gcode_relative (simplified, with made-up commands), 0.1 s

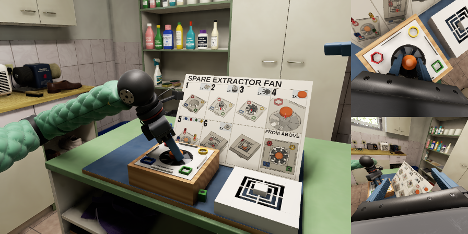R 691 -212 1265, 35 93 -7, 88 -30 37, 110. L 587 116 972, 36 -30 -88, -64 -77 0, 37. Camera 134 -225 1263, 76 57 -32, 60 -80 -2

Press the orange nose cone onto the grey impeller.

T1 G91 G1 X0.0 Y-0.1 Z0.0
T2 G91 G1 X0.0 Y-0.1 Z0.0 A0.0 B0.0 C0.0 S0.0
